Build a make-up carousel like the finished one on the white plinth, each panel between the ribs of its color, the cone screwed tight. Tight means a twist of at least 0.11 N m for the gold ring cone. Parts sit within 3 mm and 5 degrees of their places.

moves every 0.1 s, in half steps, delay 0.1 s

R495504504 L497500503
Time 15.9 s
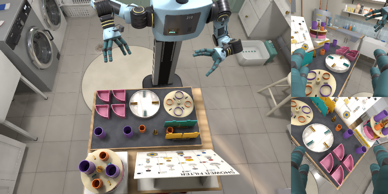C562 R466668401526572436441459430112t519434631i519566631m481566631r481434631e427666504 L577689406413506452452479585112t519566631i519434631m481434631r481566631e628729497

L497498503501500502500
L494492502503500508500
L493480498510500517500e511500477
L492464494518502532500e516498473
L494448489529504547500e522496467
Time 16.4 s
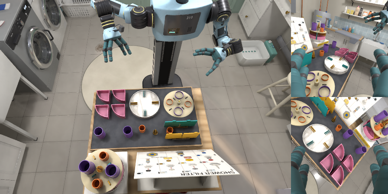C562 R466668401526572436441459430112t519434631i519566631m481566631r481434631e427666504 L577687406412504452453475585112t519566631i519434631m481434631r481566631e628729497

L498432484539506562500e521496463
L503420478551510577500e521496458
L511408473562514590500e524494455
L524400466575522603500e526492453
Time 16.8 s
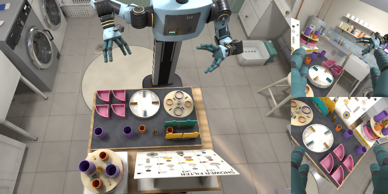C562 R466668401526572436441459430112t519434631i519566631m481566631r481434631e427666504 L577676404413485454469445577112t519566631i519434631m481434631r481566631e631728493

L540396456586530616500e526490448
L556400444596540625500e525488446
L571412430603550635500e527486444
L584428413609558644500e527482444
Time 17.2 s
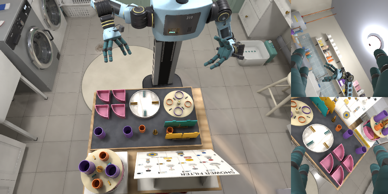C562 R466668401526572436441459430112t519434631i519566631m481566631r481434631e427666504 L583658397425454452527413541112t519566631i519434631m481434631r481566631e636727486

L593450397614564653500e527478444
L597476385617568660500e527476444
L592504378617568666500e529472443
L581530376614566670500
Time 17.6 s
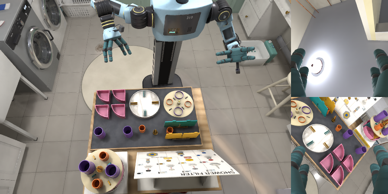C562 R466668401526572436441459430112t519434631i519566631m481566631r481434631e427666504 L599647380455437437589465471112t519566631i519434631m481434631r481566631e641723478

L566552381610560671500e530462441
L549574389606552672500e530458442
L535594402603540669500e531452444
L524610419601526664500e532450448
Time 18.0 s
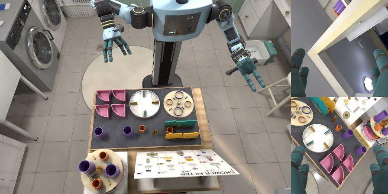C562 R466668401526572436441459430112t519434631i519566631m481566631r481434631e427666504 L612654359482457412551573454112t519566631i519434631m481434631r481566631e645718469

L517620441600510655500e532446453
L508622463597498646500e531446457
L503618484592484633500e531446461
L499612503587474618500e528448466
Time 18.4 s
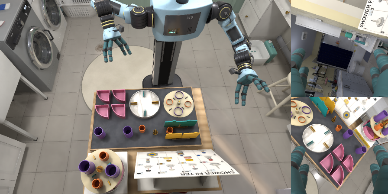C562 R466668401526572436441459430112t519434631i519566631m481566631r481434631e427666504 L617674346492502400461592505112t519566631i519434631m481434631r481566631e649711461

L500600517581468601500e523452470
L500586530575464586500e518456474
L500572536566464572500e513462478
L499558539556464556500e510468481
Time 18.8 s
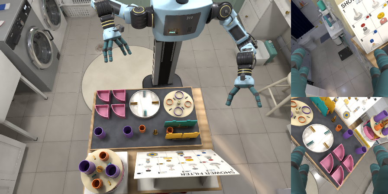C562 R466668401526572436441459430112t519434631i519566631m481566631r481434631e427666504 L618692347492544411413541527112t519566631i519434631m481434631r481566631e653704457

L498546537547468543500e510474486
L498532530537474531500e505480485
L499522522526482520500e502486489
L498512513515490512500e501490491
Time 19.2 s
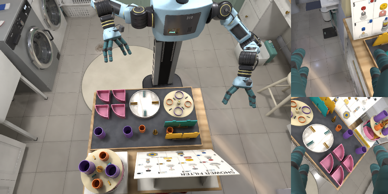C562 R466668401526572436441459430112t519434631i519566631m481566631r481434631e427666504 L618702354492566426401506516112t519566631i519434631m481434631r481566631e655699455

Le501496496
hold
hold
hold
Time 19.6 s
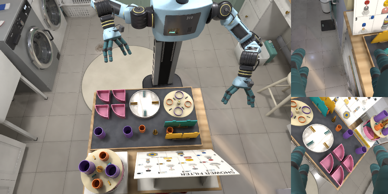C562 R466668401526572436441459430112t519434631i519566631m481566631r481434631e427666504 L618703355492571430401500512112t519566631i519434631m481434631r481566631e655698454

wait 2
L493500505
hold
L493500505
hold
L495500504
hold
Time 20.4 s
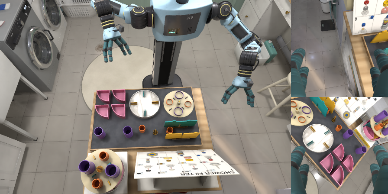C562 R466668401526572436441459430112t519434631i519566631m481566631r481434631e427666504 L618703355491571430401500512112t519566631i519434631m481434631r481566631e655698454

hold
R493504505500500500500
R500502500502500493500
R513496493504502482500
R529490481510506462500
R547480471517510441500e465462421
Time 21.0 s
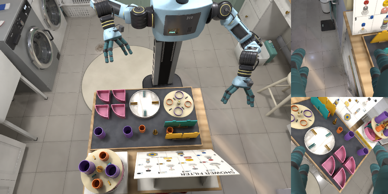C562 R468668400530571437438464430112t519434631i519566631m481566631r481434631e426666503 L618703355492571430401500512112t519566631i519434631m481434631r481566631e655698454

R566472457527514420500e461460403
R578460445538518399500e461460391
R586450431553524381500e462468371
R586442414574530363500e466480353
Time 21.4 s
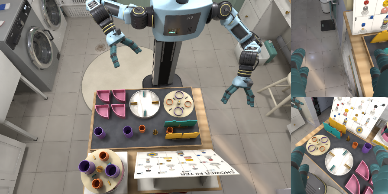C562 R481662392557560444425509434112t519434631i519566631m481566631r481434631e422661494 L618703355492571430401500512112t519566631i519434631m481434631r481566631e655698454

R579440393596536347500e476496337
R561446368621540334500e487510328
R538468338645542323500
R512508307667544315500
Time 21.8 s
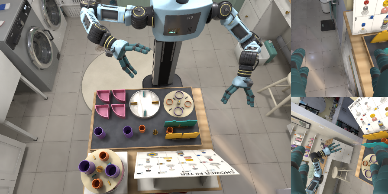C562 R495650373586523454465591480112t519434631i519566631m481566631r481434631e418659474 L618703355492571430401500512112t519566631i519434631m481434631r481566631e655698454

R488572281688546307500
R468654267704550300500e552614337
R459718273709558294500e571636354
R458720300691568302500
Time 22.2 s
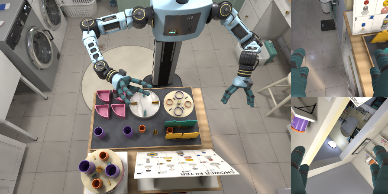C562 R494660334574488434565537566112t519434631i519566631m481566631r481434631e421668448 L618703355492571430401500512112t519566631i519434631m481434631r481566631e655698454

R473686346666576324500
R502660399650576349500
R525650451644572368500
R512620492639568383500
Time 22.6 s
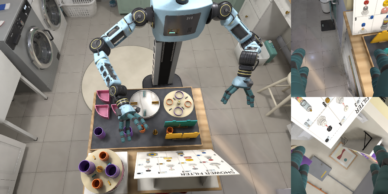C562 R490692307536514408554416509112t519434631i519566631m481566631r481434631e432686432 L618703355492571430401500512112t519566631i519434631m481434631r481566631e656698455

R478568523632562393500e566508434
R457510552623550403500e545484448
R464470579612534409500e533474456
R484444599600516418500
